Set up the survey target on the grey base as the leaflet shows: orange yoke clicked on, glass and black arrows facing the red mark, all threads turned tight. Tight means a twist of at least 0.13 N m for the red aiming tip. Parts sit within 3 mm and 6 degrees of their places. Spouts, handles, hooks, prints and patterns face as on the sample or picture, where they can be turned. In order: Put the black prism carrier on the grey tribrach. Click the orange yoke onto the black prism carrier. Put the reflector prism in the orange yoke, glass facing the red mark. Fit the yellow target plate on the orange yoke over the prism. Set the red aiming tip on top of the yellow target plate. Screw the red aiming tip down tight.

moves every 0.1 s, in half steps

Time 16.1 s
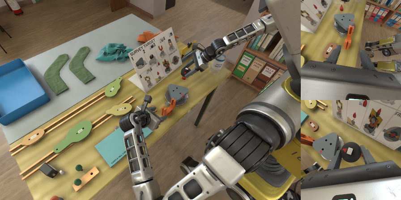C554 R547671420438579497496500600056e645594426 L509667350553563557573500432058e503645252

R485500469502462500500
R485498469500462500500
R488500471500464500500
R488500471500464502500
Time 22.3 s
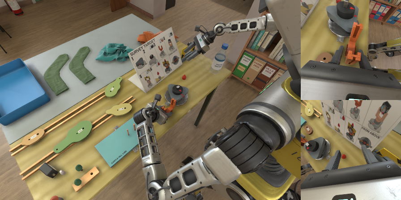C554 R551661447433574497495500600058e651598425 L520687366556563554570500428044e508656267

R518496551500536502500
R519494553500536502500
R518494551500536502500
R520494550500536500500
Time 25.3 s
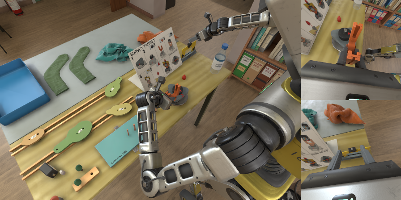C554 R565657482452571552573500568055e652592425 L524664374556563554569500428022e502653277

L534458569502502500500
L541486579
L538502571
L529508556
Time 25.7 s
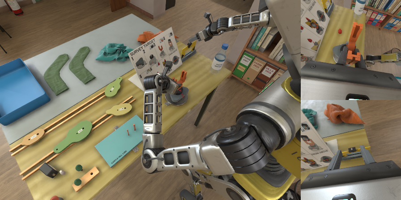C554 R565657482452571552574500568055e652592425 L532659390557563553568500427022e503653295

L517514533
L507518513500500500500
L500512502
hold
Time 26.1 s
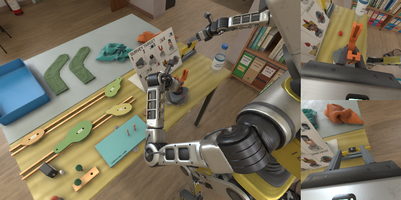C554 R565657482452571552573500568055e652592425 L535662395557563553568500427022e505654298

hold
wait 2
L498502500
L498506498
L498508498
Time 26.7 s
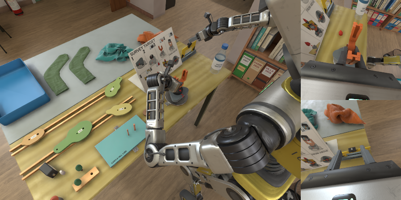C554 R565657482452571552573500568055e652592425 L534663394557563553568500427022e505654298

L500510498
L500512500
L500512500
L500510500
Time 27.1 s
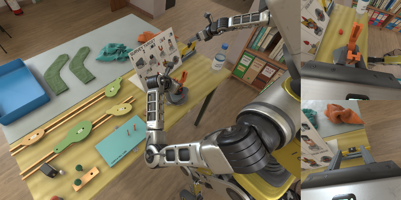C554 R565657482452571552573500568055e652592425 L534665394557563553568500427022e505654297

L500512500
L500512500
L500510500
L500510500
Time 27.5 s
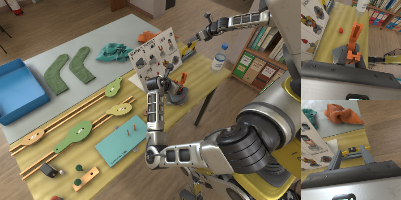C554 R565657482452571552573500568055e652592425 L534668394557563553569500427022e506655296

L500510500
L500508500
hold
hold
L500512500498498502500
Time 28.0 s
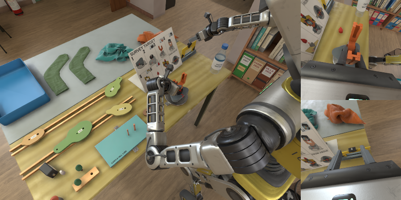C554 R565657482452571552573500568055e652592425 L534668394557562554569500427022e506655296

L500518500e510508499
L500526500496500502500
L500530502
hold
